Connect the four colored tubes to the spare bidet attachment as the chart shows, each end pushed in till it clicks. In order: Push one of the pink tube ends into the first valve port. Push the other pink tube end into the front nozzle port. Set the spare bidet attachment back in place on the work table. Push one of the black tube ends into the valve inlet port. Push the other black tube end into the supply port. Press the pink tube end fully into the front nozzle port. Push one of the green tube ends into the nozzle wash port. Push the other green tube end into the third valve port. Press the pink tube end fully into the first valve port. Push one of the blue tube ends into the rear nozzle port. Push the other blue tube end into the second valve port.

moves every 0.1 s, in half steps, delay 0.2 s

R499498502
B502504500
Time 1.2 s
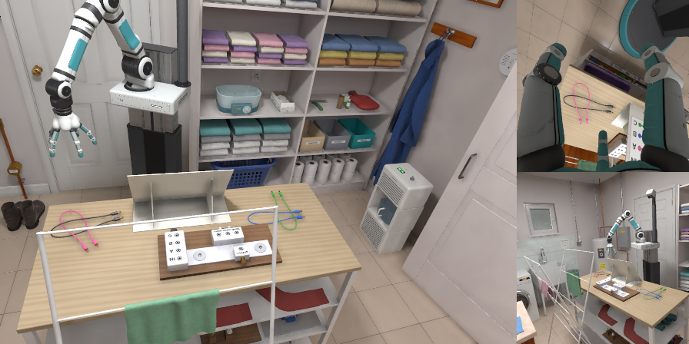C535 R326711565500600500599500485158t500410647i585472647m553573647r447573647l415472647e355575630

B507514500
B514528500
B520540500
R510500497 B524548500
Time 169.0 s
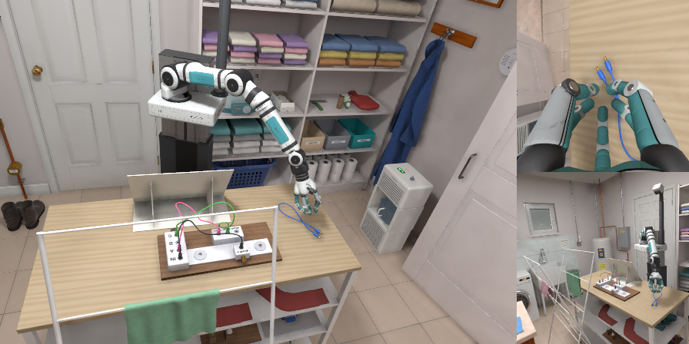C535 R592753540540585465436553556029t500477647i522492647m513518646r487518647l478493647e496637605

R528560476490500487500
R526554480490500487500
R522540481490500490500
R517528485
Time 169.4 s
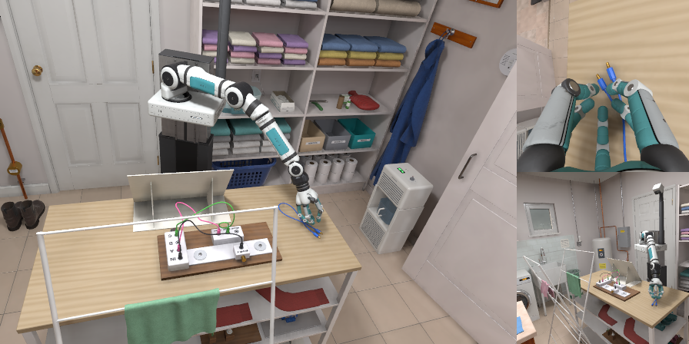C535 R598765535546579460441561552029t500477647i522492647m513518646r487518647l478493647e497654604

R510518490
R505510494
R502506497t500502500i498501500m500499500r501498500l503501500
R499504502t500506500i495502500m498496501r503496500l506502500
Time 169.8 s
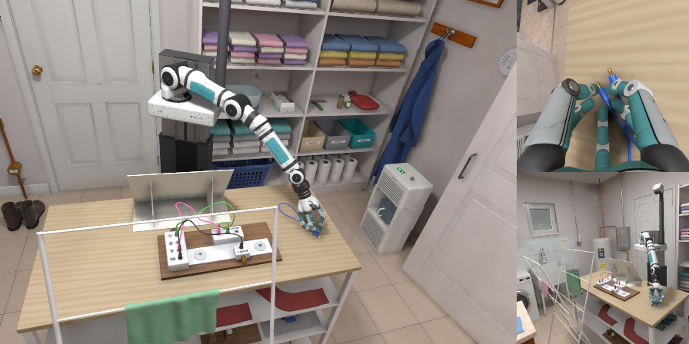C535 R600769533547578458441563551029t500477647i522492647m513518646r487518647l478493647e496666604

R496504505t500509500i494502500m496495501r503496500
R494504505t500505500i494502500m497497501r503496500l506502500
R494502505t500505500i494502500m496497500r503496500l506502500
R494502505t500501500i498501499m498500500r501499500l502500499
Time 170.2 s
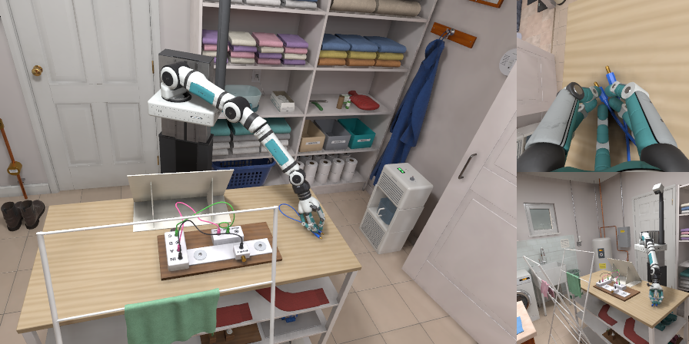C535 R600770533547578458441563551015t500485647i516495647m510511647r490513647l485495647e496667604

Rt500505498i494502496m495496497r504496497l506502496
Rt500507497i492503495m493494496r506494496l508502495
Rt500506497
R498496503l506502497
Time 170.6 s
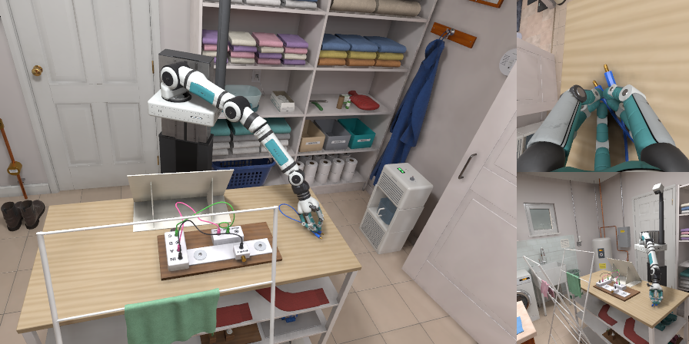C535 R600770533547578458441563551008t500489646i511496645m509508646r491510646l490497645e496667604

R498492503
R498486503
R498478503
R495470504
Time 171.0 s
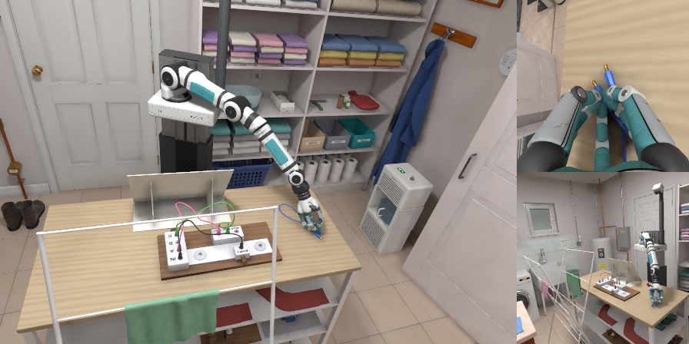C535 R600769533547578458441563551008t500490645i511496645m509508646r491510646l490497645e496666604

R495464504503500502500
R494458505505500504500
R495454506506500505500
R492456507507500508500
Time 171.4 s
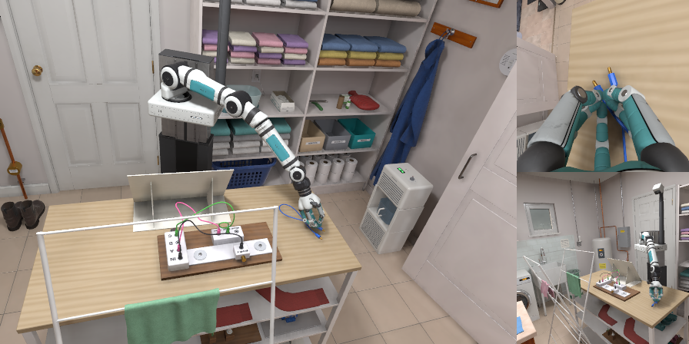C535 R600763534546579460441561552008t500490645i511496645m509508646r491510646l490497645e497658604

R494462505507500508500
R494476505
Rt500498502i502500502m499501501r501502501l498499502
Rt500499500i501500500m498500499r502500499l499499500
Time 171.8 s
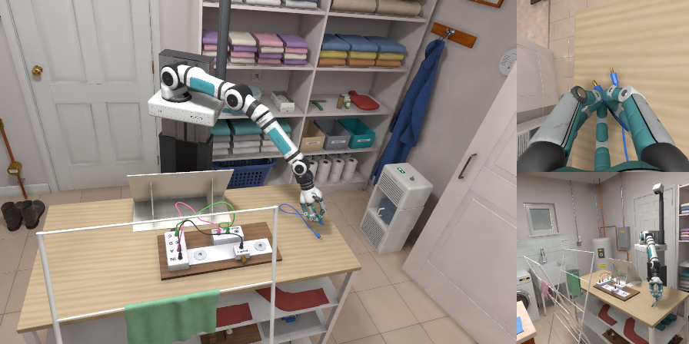C535 R599756534542583463438556555008t500489645i511496645m509508646r491510646l490497645e497651603

Rt500504498i495502497m494495496r506495496l505501497
Rt500501500i499501501m498500500r503498500l500500501
Rt500499500m498501500r503499500
Rm497501500r504499500
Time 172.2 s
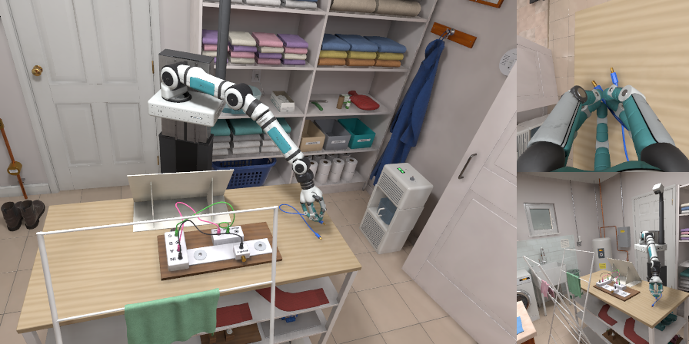C535 R599756534542583463438556555009t500489646i512496646m509509647r491510647l489497646e497651603

hold
Rt500501500m496500499r504498498
Ri499500499
R496494502500504500500m495500498r505497497
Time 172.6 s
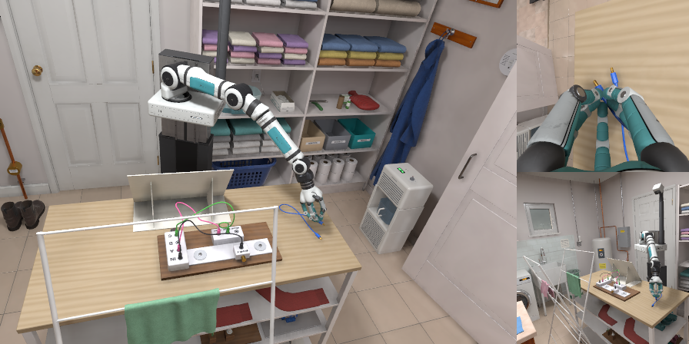C535 R599756534542583463438556555011t500487647i512496648m509510648r491511648l488496647e497651603

R490484500504512498500
R486474499509522495500m494500498r505496497
R477464497513534493500
R470460497517542491500r506496497
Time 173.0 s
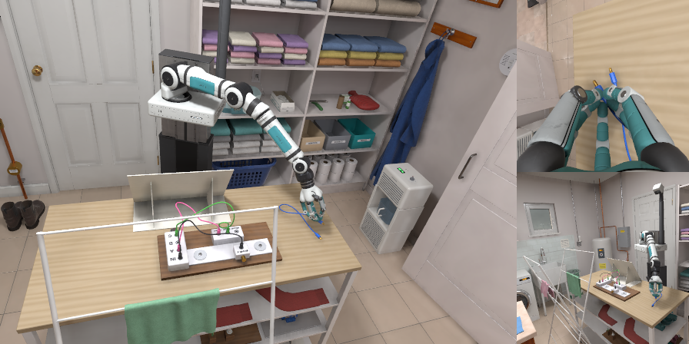C535 R597753534541583462444555562011t500487647i512496647m509510647r491511648l488496647e496648603

R465456496519550489500m493499498
R462458494518558486500
R459464494517560485500r507496496
R456472491517562485500m492500498
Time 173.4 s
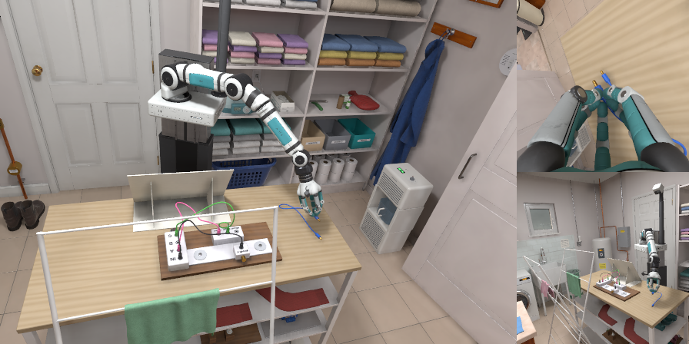C535 R590744532533585459481548585010t500487647i512496647m509510647r491511648l488496647e495638603

R453478492517562485500
R453482492515562484500r507495496
R455484493511562483500
R455486493508562483500m492500497r508495495
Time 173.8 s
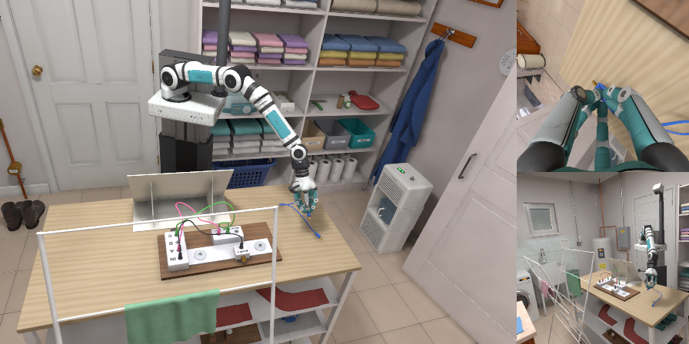C535 R581741530525587457521539590010t500487647i512496647m508510647r491511647l488496647e493630603

R453488492508562483500r509495495
R453486492506562482500m491500497
R453486492505562481500r509495495
R455488493503562480500
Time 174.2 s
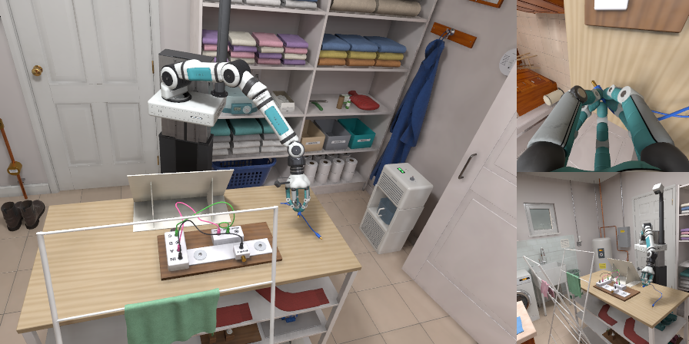C535 R571738528515587452563529572010t500487647i512496647m508509647r491510647l488496647e491625604

R456488491500560477500r510495495
R456488491498560476500m491501497r510495494
R456488491498560476500
R456490494497560478500m490501497
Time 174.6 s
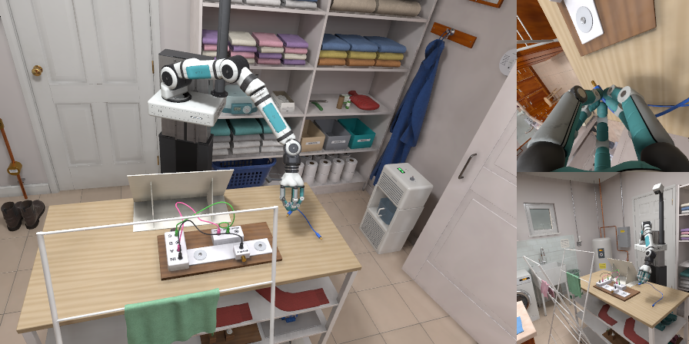C535 R561736525506585448594513532009t500487647i512496647m508509647r492510647l488496647e489621604

R456488494494560475500r510495494
R456490494492560474500r511495494
R455492493490560474500
R456494491490558474500
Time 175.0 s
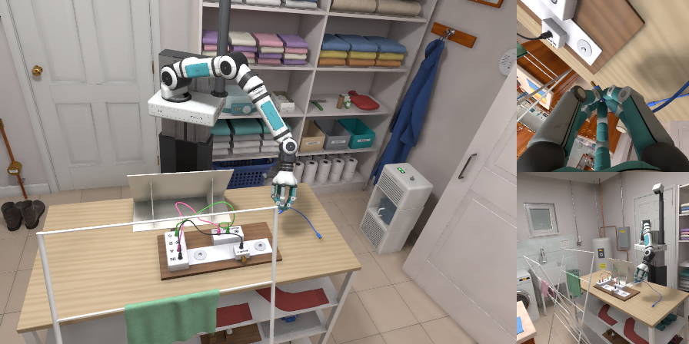C535 R553734523499583444600497494009t500487647i512496647m508509646r492510647l488496647e488618604

R456496491489558471500m489501497
R455498490488556470500r512494494
R452502491485556471500
R453504492483556469500
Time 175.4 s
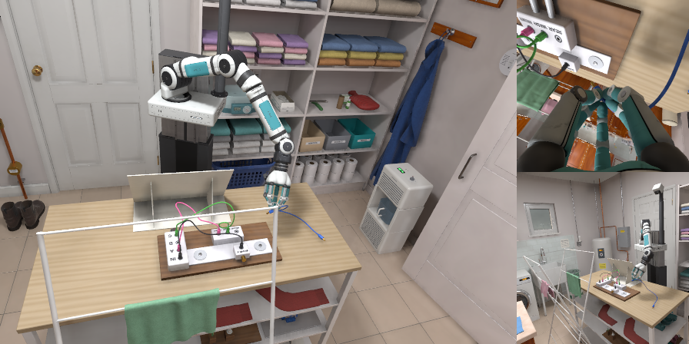C535 R543734521491579440586476455009t500487647i512496647m508509646r492510647l488496647e486616603

R453504492483554469500m489502498
R452504491480554470500m489502497
R449506491479554469500m488502497r513494493
R449510491477552467500
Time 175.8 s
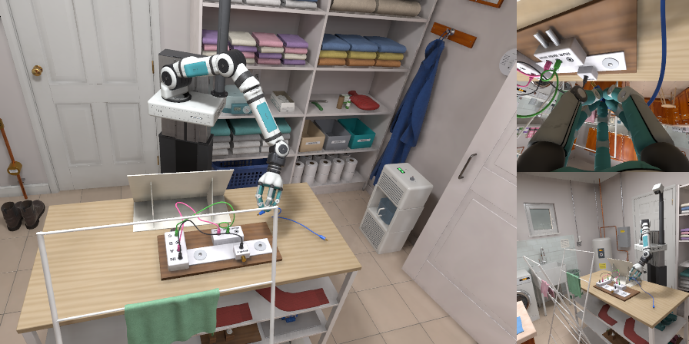C535 R533735518482574435554452431010t500487647i512496647m508510647r492510647l488496647e485616602

R449510488476550466500r513493493
R449512488476550466500
R450516487475548463500
R453522486474546465500
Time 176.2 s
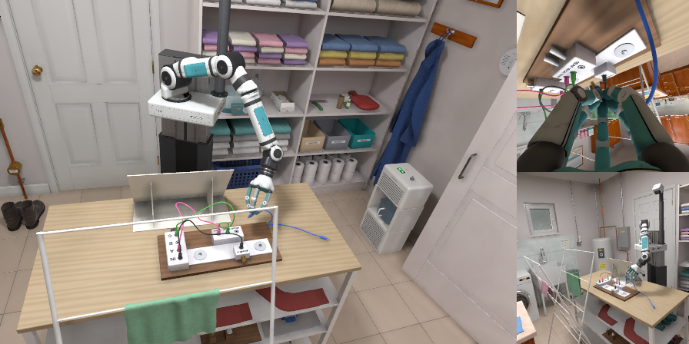C535 R521738515474567431507430429009t500487647i512496647m508509647r492510647l488496647e485618600

R457526487476540469500r513493492
R466526489481530475500r514493492
R472526491489518484500
R478520493493508492500m487502497
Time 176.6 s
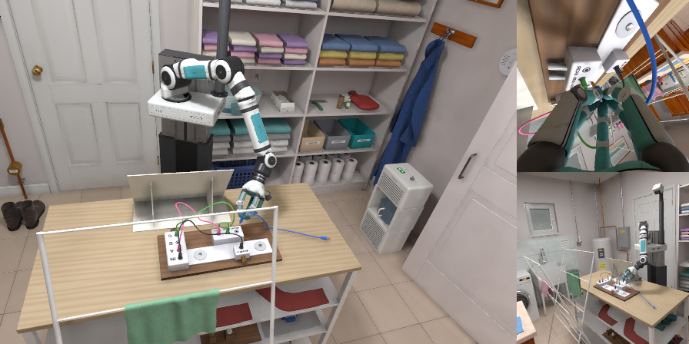C535 R513744512469563429474422443009t500487647i512496647m508509647r492510647l488496647e485622596

R487510497m487503496r514493491
hold
Rr514492491
hold
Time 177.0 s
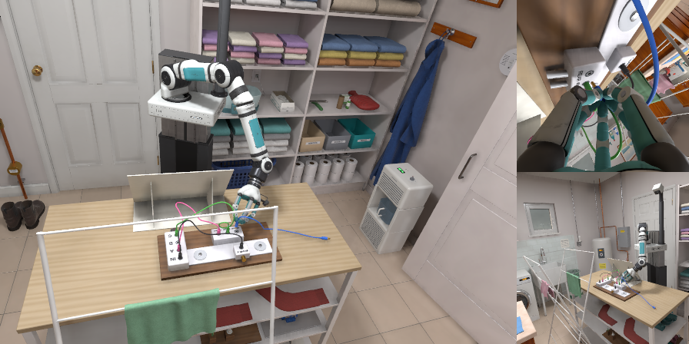C535 R511746511469562428472422445009t500487647i512496647m508510647r492510647l488496647e484625595

hold
R498500503498500496500
R498504503493500490500
R498506503491500485500m486503496r514492491
R498508506493500487500
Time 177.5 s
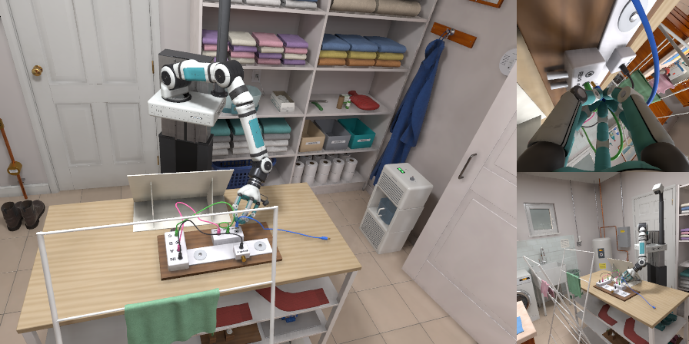C535 R511747511472561426468421447009t500487647i512496647m508510646r492510647l488496647e484624595

R499508504495500491500
R498508503r515492491
R498508503
R499510502
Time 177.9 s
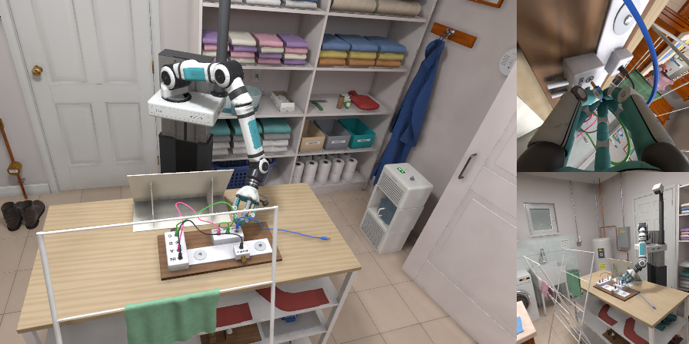C535 R511749511475560424464422450009t500487647i512496647m508510646r492510647l488496647e484625595

R499510502
R498510503
R498506503508498496500m485503496
R498502503516498492500
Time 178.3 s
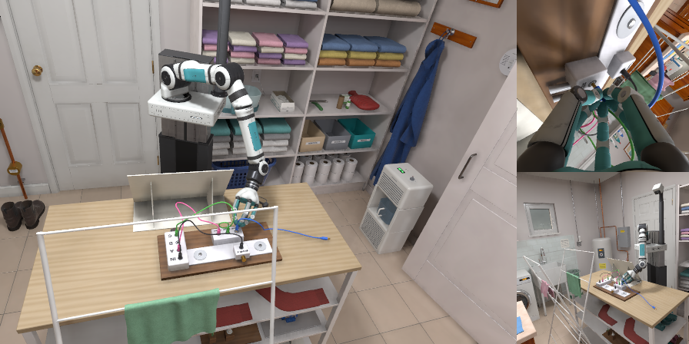C535 R511751511475560424464422450010t500487647i512496647m508510647r493511647l488496647e485627594

R496500502521498489500
R496500502523496490500
R496500502523496490500m484501496r515490491
R496500502523496490500r515490490
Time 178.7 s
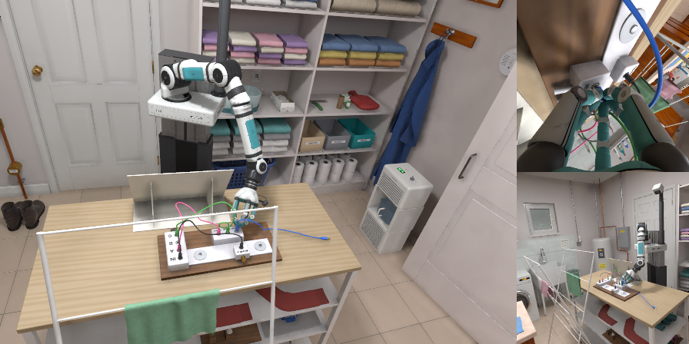C535 R511752511480571433460431439010t500488647i512496647m508511647r493511647l488496647e481622593

R496506505516498492500m484501495r515489490
R496514505m484500494r515488489
R497522508
R497524508m484499494
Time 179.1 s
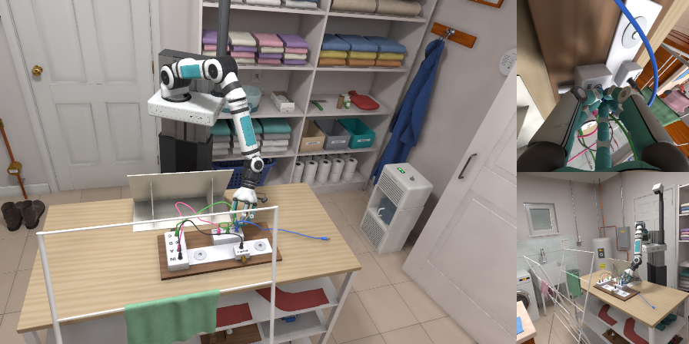C535 R511753512485578440458440432011t500488647i512496647m508512648r493512648l488497647e479620591

R496522505r515487488
Rm484498493r515486488
Rm484497493
Rm483496493r514485487
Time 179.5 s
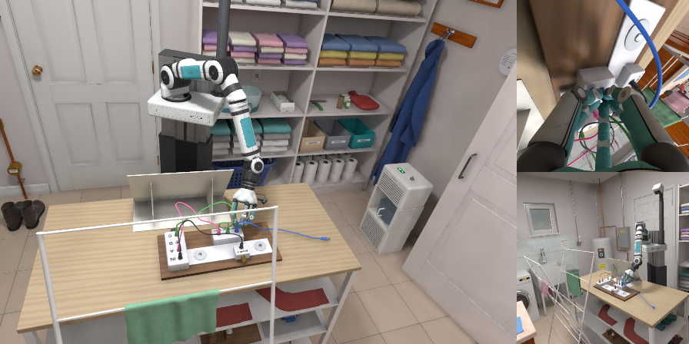C535 R511754512485578439458439433012t500488647i512496647m508513648r493513648l488497647e479621591

Rt500499500i501500500m484497493l499499500
R496510502t500496500i504499500m486500493r511488488l496498500
R497504500t500493500i507498500m489503493r508491488l493497500
Rt500490500i509497500m492507494r506495489l490497500
R498502503t500491500i509497500m494509495r504497491l491497500
R497500508m495510497r504498493
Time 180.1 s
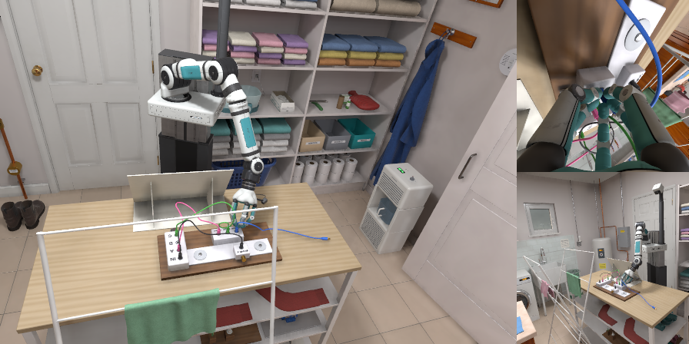C535 R511754512485579440458440432018t500480647i518494647m508514644r491514644l482494647e479621591

R497496510m496510499r503498495
R498496509m497509501r503498497
R498496506t500497501m497507501r496503504
R498496506500500500500m499505502r493506507
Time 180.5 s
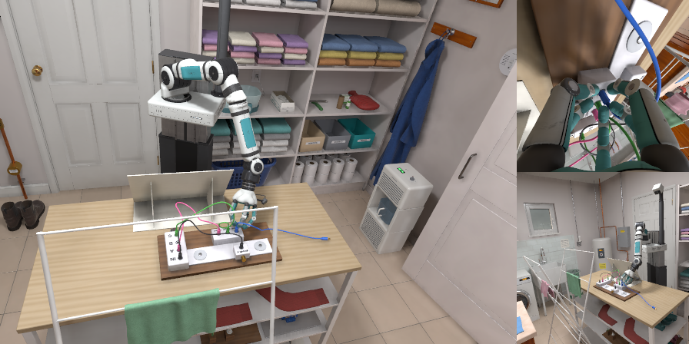C535 R511755513485579441458440431025t500476646i524492647m508521643r493513639l476492647e479621591

R498496506t500496501m500504502r493506507
R498494506m501503502
R498492506m502502502
R501486511m502502502
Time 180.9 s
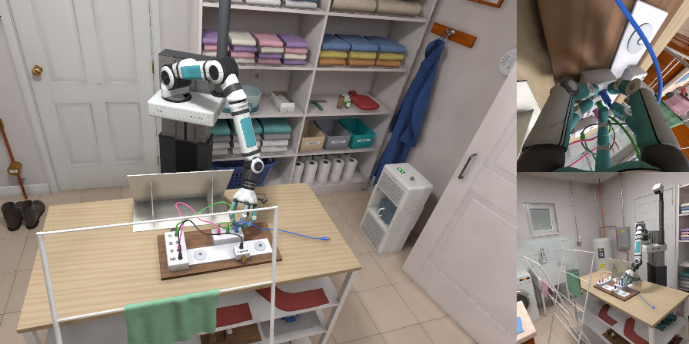C535 R511754514485579441458441431033t500475646i524492647m510523645r486519646l476492647e479620591

R502476517t500498501m502501502
R508464526502502497500t500501500m503500501
R510456533505504494500m503499501
R518448532510510487500m502498500
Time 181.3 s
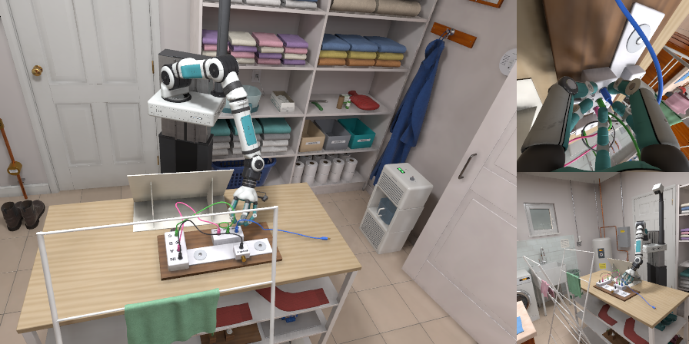C535 R512750517486580441457441431036t500473647i524492647m513524647r486520647l476492647e479616594

R529442525516516479500t500502500i499500500m501497500r501499500l502501500
R537446511524522473500t500502499i498501499m500496499r501499499l502501499
R537454498526524470500t500505498i493502497m496493497r504494497l507502497
R536460490526526467500t500502500i498501500m499498500r500499500l501500500
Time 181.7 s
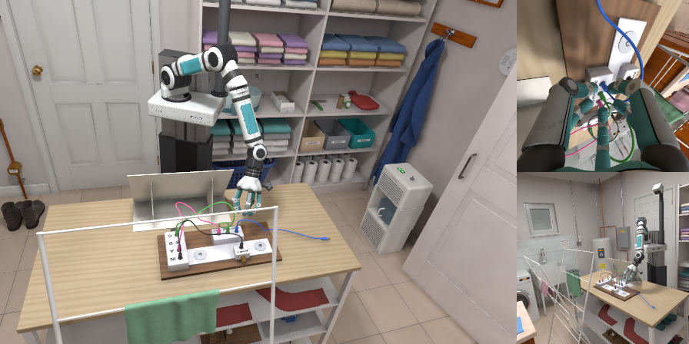C535 R518739522491587452443456431033t500475647i523492647m515521647r486519647l477493647e475607598

R535462487526526467500t500502500i497501499m498497499r502498499l504501499
R531466489522520471500t500504498i495502498m496495497r503496498l506502497
R525472491519516479500t500500501i501499501m500501501r499501501l498500501
R515484497513510487500t500498501i503499502
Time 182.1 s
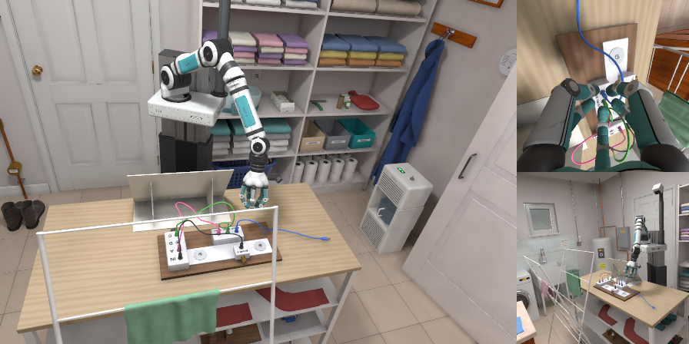C535 R526732520505595468424483437024t500479645i519494645m512516645r489516645l482494645e471604595

R504492501505504494500
Rr499502501
Rm501500500
R499498502
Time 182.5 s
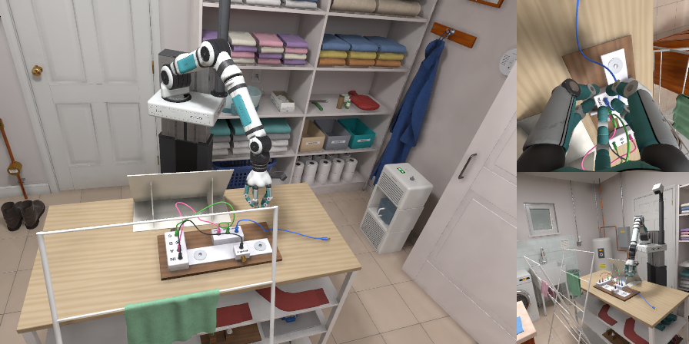C535 R528730519509596473421491440029t500477646i521493647m513518647r487518646l479493647e470604595

B499503500
B496509500
B492517500
B488525500
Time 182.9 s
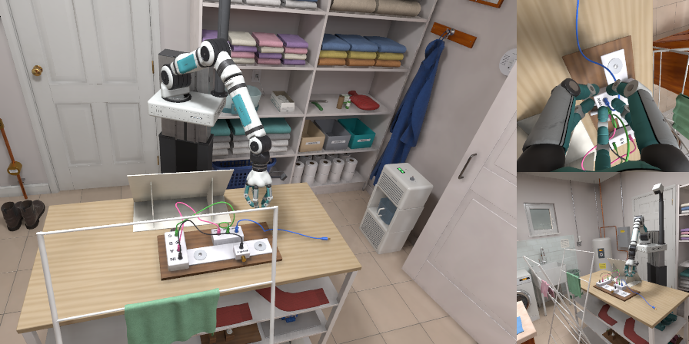C535 R530730519509596473421491440029t500477646i521493647m513518647r487518647l478493647e472604595

B485532500
B483536500
B481539500
B480542500
